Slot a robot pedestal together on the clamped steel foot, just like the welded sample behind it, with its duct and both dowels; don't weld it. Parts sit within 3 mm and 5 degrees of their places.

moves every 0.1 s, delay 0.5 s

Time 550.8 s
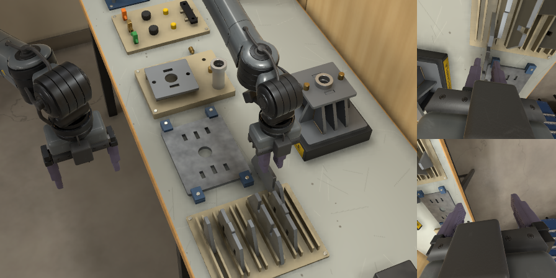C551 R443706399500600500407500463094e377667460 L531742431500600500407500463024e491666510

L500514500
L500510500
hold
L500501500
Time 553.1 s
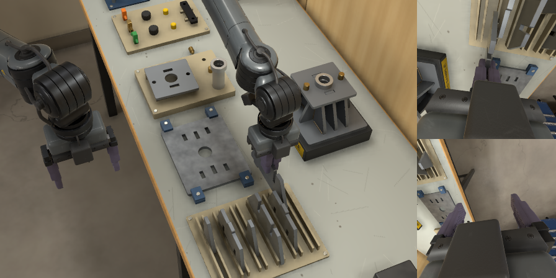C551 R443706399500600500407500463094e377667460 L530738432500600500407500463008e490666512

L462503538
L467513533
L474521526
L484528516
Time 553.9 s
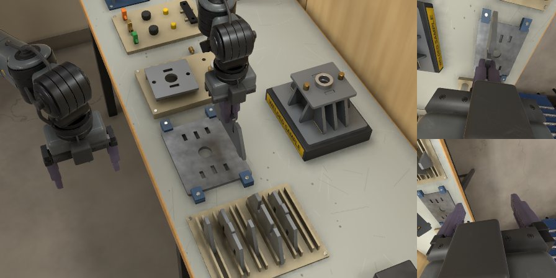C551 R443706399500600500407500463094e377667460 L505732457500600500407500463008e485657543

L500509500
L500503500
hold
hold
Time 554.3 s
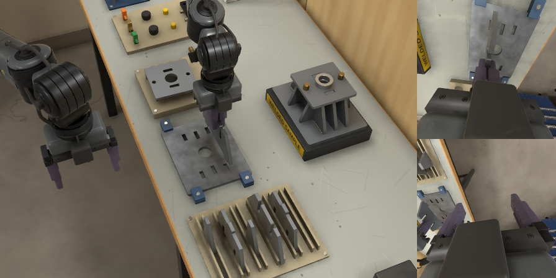C551 R443706399500600500407500463094e377667460 L502745459500600500407500463008e483657542

hold
L501500499
L501501499
L501502499
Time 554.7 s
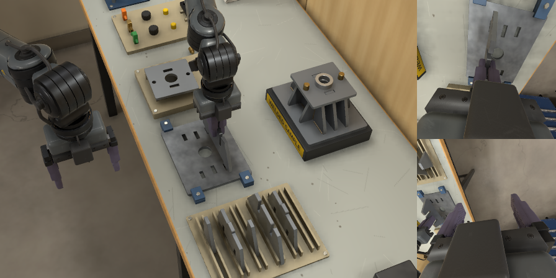C551 R443706399500600500407500463094e377667460 L502748459500600500407500463008e483658541

L500503500
L500505500
L500507500
L500508501
L499509502
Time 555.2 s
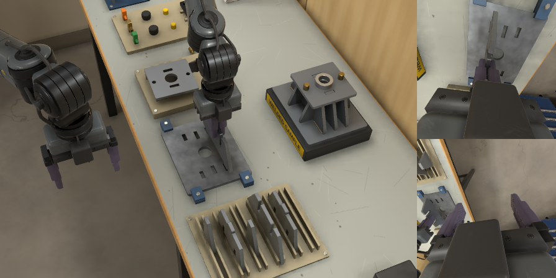C551 R443706399500600500407500463094e377666460 L502749459499600500407500463008e483658540

hold
hold
L499506503
L499502503
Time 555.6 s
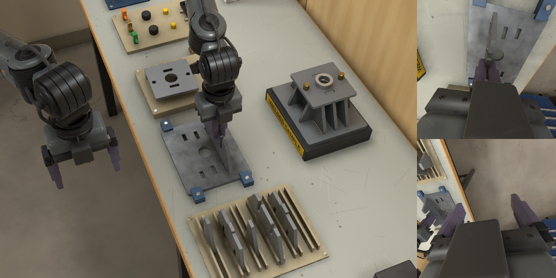C551 R443706399500600500407500463094e377666460 L502749459499600501407499463008e483659539

L499498503
L499495502
L500495500
L501496499
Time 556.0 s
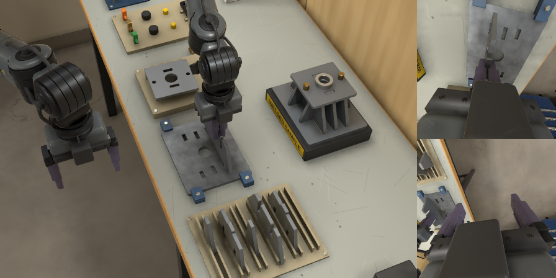C551 R443706399500600500407500463094e377667460 L502749459499600501407500463008e483659539

hold
hold
hold
L500500499
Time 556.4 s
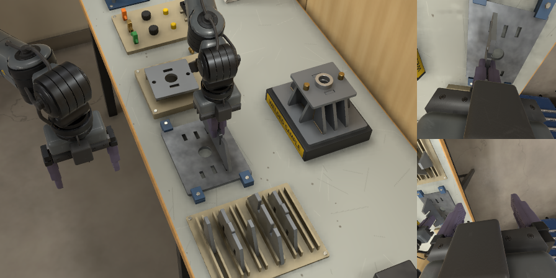C551 R443706399500600500407500463094e377667460 L502749459500600500407500463008e483658540

L500501500
L500502500
L500503500
L500504499
L501504499
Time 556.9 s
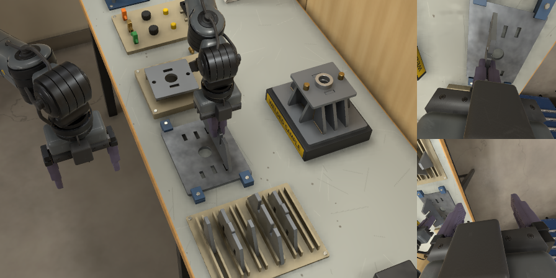C551 R443706399500600500407500463094e377667460 L502748459500600500407500463008e483658540

L501503499
hold
hold
L500498499
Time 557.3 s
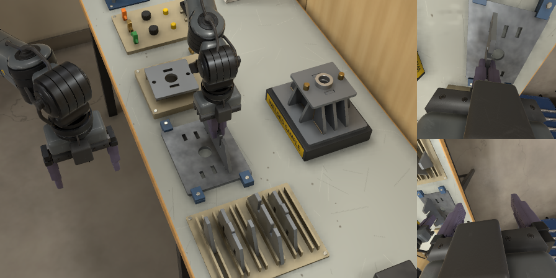C551 R443706399500600500407500463094e377667460 L502751460500600500407500463008e483658539

L500494499
L500490499
L501489499
hold
L500497500
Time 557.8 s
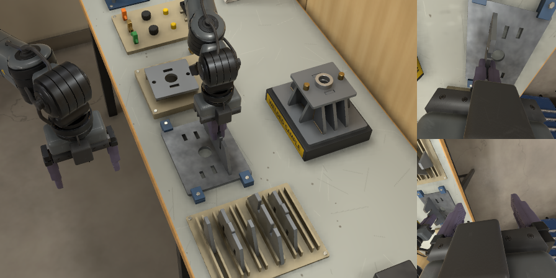C551 R443706399500600500407500463094e377667460 L502751459499600500407500463008e483659539

L500498500
hold
hold
hold
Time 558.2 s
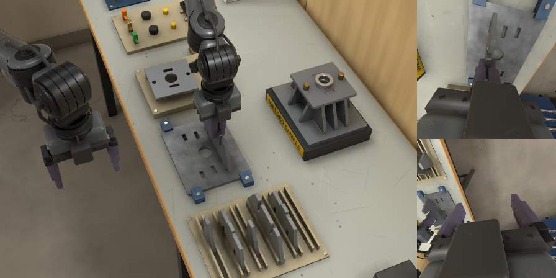C551 R443706399500600500407500463094e377667460 L502748459500600500407500463008e483658540

L500500500
L500501500
L500502500
L500502499
L500503500
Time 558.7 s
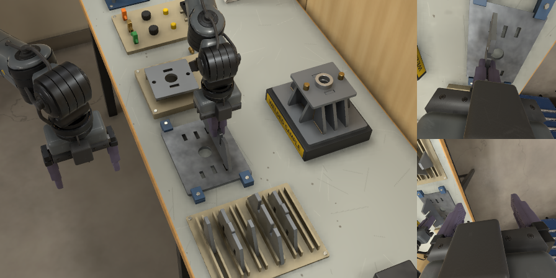C551 R443706399500600500407500463094e377667460 L502748459500600500407500463008e483658540

L501504499
L501504499
L500503499
hold
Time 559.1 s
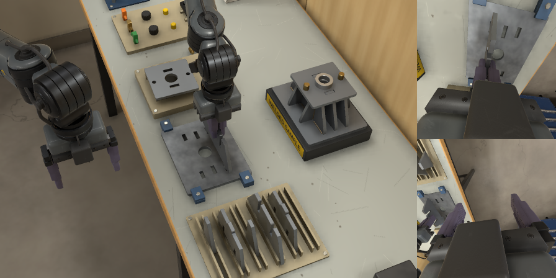C551 R443706399500600500407500463094e377667460 L502750459499600500407500463008e483658540

hold
L500498499
L500495499
L500491499
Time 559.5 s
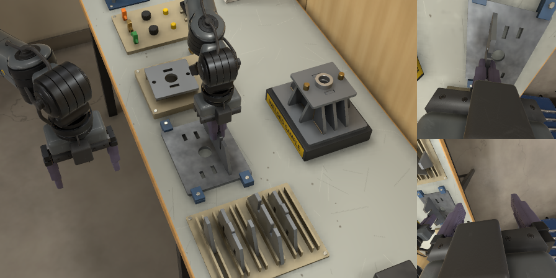C551 R443706399500600500407500463094e377666460 L502751460499600500407500463008e483658539

L500489499
hold
hold
L501498500
hold
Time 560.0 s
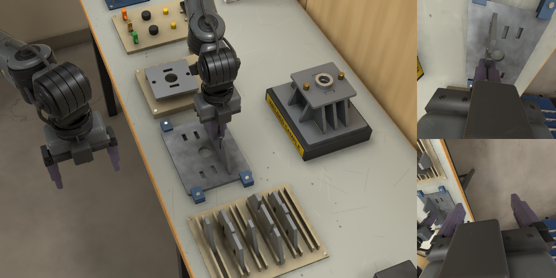C551 R443706399500600500407500463094e377667460 L502750459500600500407500463008e483658540

hold
L500498500
L500499500
hold
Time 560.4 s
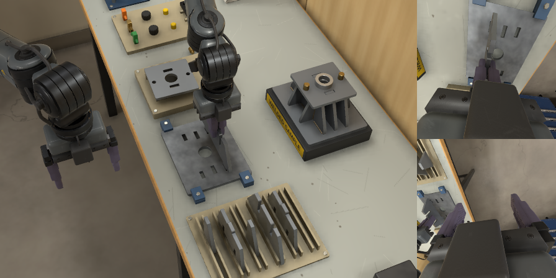C551 R443706399500600500407500463094e377667460 L502748459500600500407500463008e483658540

L500501500
L500502500
L500503500
L500503500
L500504499
L500504499
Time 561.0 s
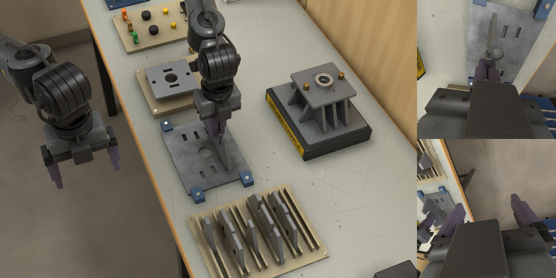C551 R443706399500600500407500463094e377667460 L502749459500600500407500463008e483658540

hold
L500502500
hold
hold
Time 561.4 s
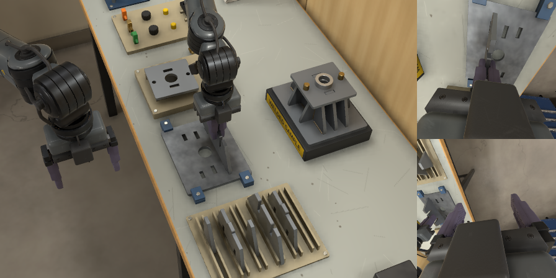C551 R443706399500600500407500463094e377667460 L502751460500600500407500463008e483658539

L500498500
L500494500
L500491500
L500490499
L500493499
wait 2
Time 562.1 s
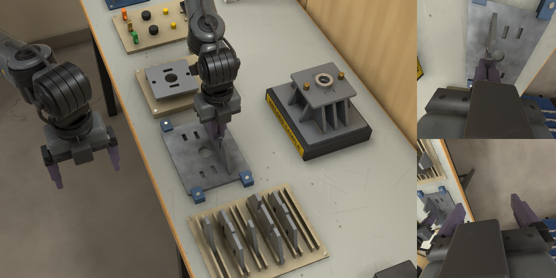C551 R443706399500600500407500463094e377667460 L502751460500600500407500463008e483658540

L501499500
L501501500
L501502500
L501503500
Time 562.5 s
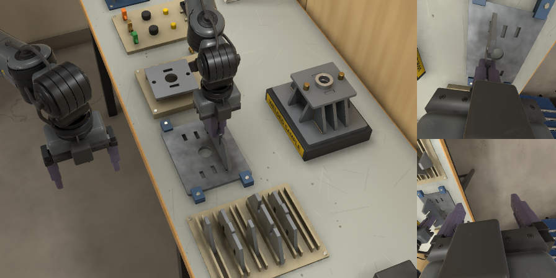C551 R443706399500600500407500463094e377667460 L502748459500600500407500463008e483658540

L501504500
L501504500
hold
hold
L500501500500500499516
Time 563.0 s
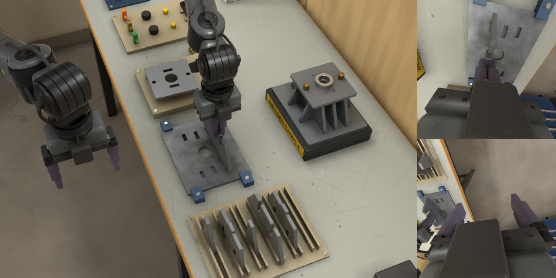C551 R443706399500600500407500463094e377667460 L502750460499600500407499463008e483658540

hold
L501500500499500500500
hold
hold
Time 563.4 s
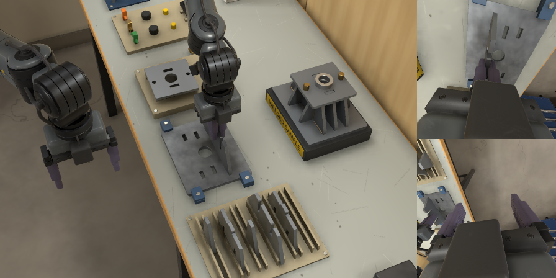C551 R443706399500600500407500463094e377667460 L502751460499600500407499463008e482658539

hold
hold
hold
L499490500
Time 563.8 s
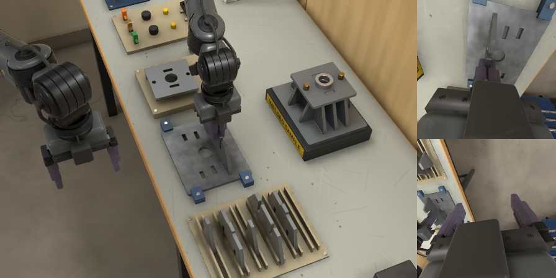C551 R443706399500600500407500463094e377666460 L502751459499600500407499463024e482658539

L500480500
L501476497
L503477493
L508481482
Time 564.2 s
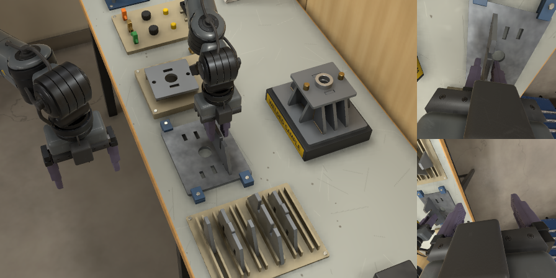C551 R443706399500600500407500463094e377667460 L502751459500600499407500463024e482658540

L514486470
L518490457
L521494450
L524497447
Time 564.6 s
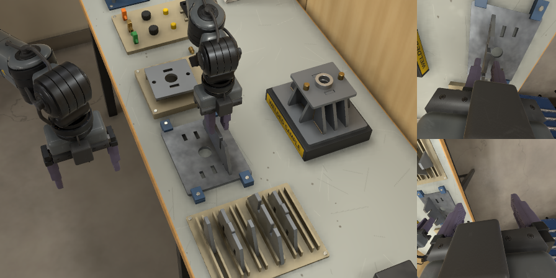C551 R443706399500600500407500463094e377667460 L503742458500600499407500463024e483657542

L524499447
L523500448
L522500451500500499500
L519501456
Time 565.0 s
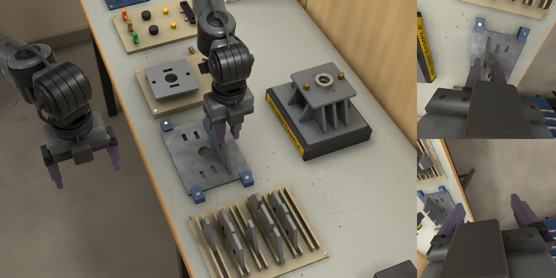C551 R443706399500600500407500463094e377667460 L512737438500600499407500463024e487663527

L516502462
L513504469
L511506476
L507508486
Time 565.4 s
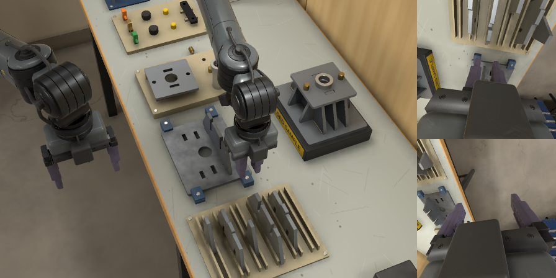C551 R443706399500600500407500463094e377667460 L520737418500600500407500463024e494667504

L504508493
L501506498
hold
hold
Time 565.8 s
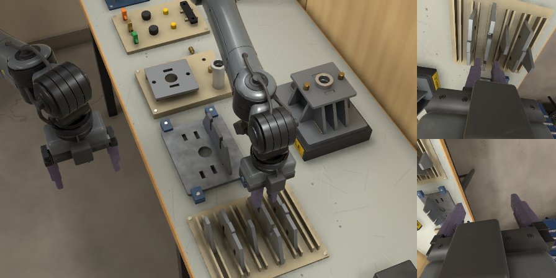C551 R443706399500600500407500463094e377667460 L527740403500600500407500463024e499665488

hold
L500505500
L500510499
L500516499
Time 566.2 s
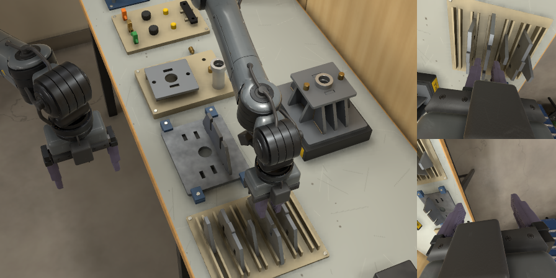C551 R443706399500600500407500463094e377667460 L527742402500600500407500463024e499664486

L501520500
L500517501
L500510500
L500504499
hold
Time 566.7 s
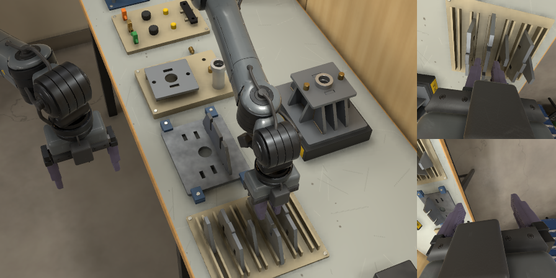C551 R443706399500600500407500463094e377667460 L527746402500600500407500463024e500664484

hold
L500500500500500500476
hold
hold
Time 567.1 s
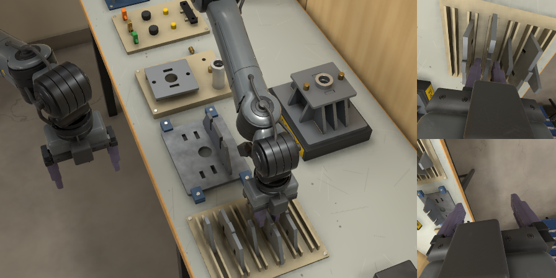C551 R443706399500600500407500463094e377667460 L528751402500600500407500463024e500663482

hold
hold
hold
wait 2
L500489500
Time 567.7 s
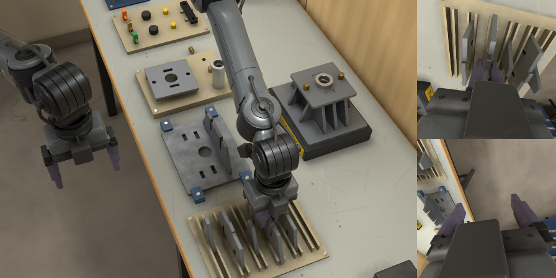C551 R443706399500600500407500463094e377667460 L528751402500600500407500463008e500663482

L500478500
L500466500500500500500
L498458503
L492459510
L486466518
L478475529
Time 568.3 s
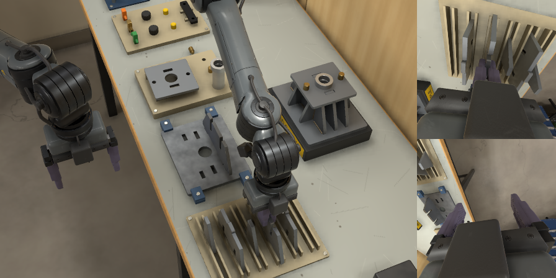C551 R442706399500600500407500463094e377667460 L527748402500600500407500463008e500664484

L472482537
L467491543
L465496545
L465498546
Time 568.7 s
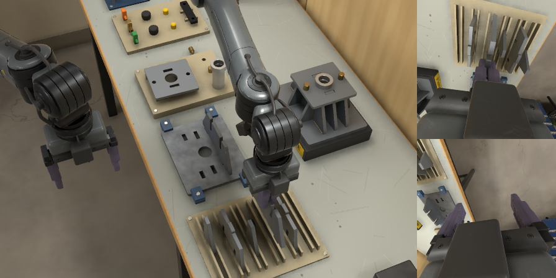C551 R443706399500600500407500463094e377667460 L524730407500600500407500463008e498666493

L465499546
L466503545
L467508543
L472515536
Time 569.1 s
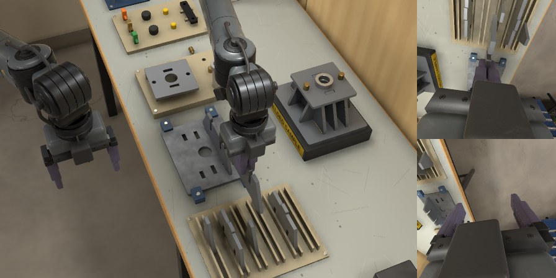C551 R443706399500600500407500463094e377667460 L510726425500600500407500463008e494666514

L479522528
L487528517
L493530509
L497527504
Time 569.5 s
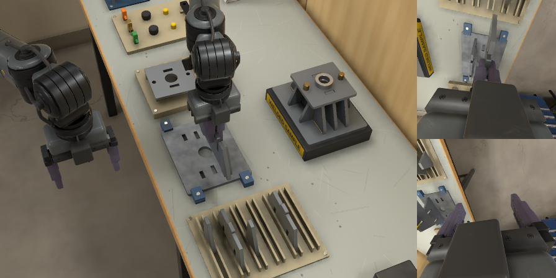C551 R443706399500600500407500463094e377667460 L497727442501600500407500463008e495661534

L499521501
L500514500
L500508499
L501503500
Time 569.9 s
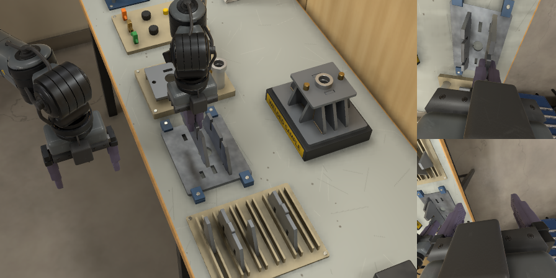C551 R443706399500600500407500463094e377667460 L488740453500600500407500463008e495659540

hold
hold
hold
L500499500
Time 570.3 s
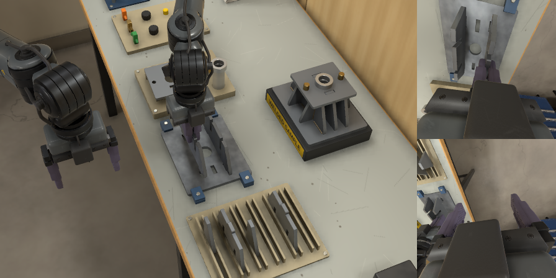C551 R443706399500600500407500463094e377667460 L488748454500600500407500463008e493660538

L501501500
L501502499
L500502499
L500503500
L500504500
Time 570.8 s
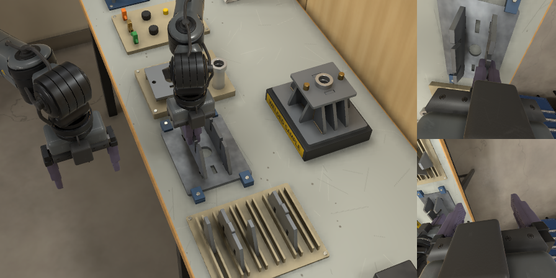C551 R443706399500600500407500463094e377667460 L488748454500600500407500463008e493660538

L500503500
L500503500
hold
hold
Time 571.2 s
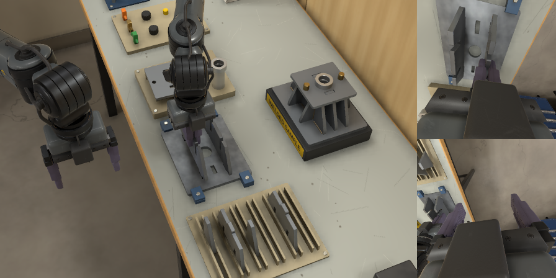C551 R443706399500600500407500463094e377667460 L488750454500600500407500463008e492660537

hold
hold
L500501500500500500516
hold
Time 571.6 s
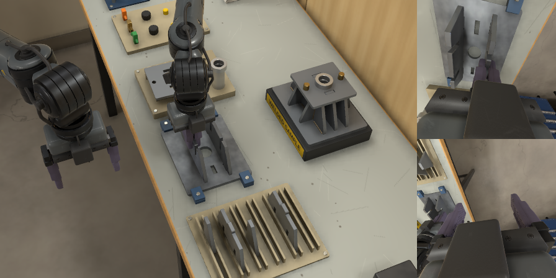C551 R443706399500600500407500463094e377666460 L488752454500600500407500463008e492660536

hold
hold
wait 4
L500489500
L501479499
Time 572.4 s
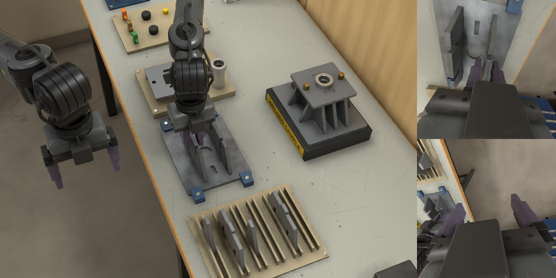C551 R443706399500600500407500463094e377667460 L488752454500600500407500463024e492661536

L502476497
L502478493
L506482482
L511485470
L515490457
L517495450
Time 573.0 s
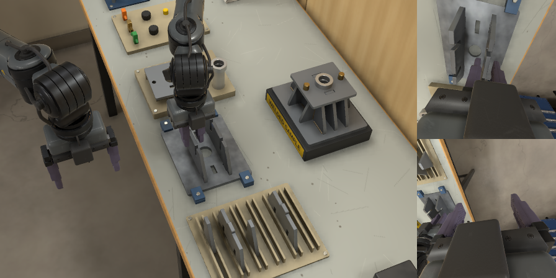C551 R443706399500600500407500463094e377667460 L488745453500600500407500463024e494660538

L518497446
L519499446
L519500447
L518500449
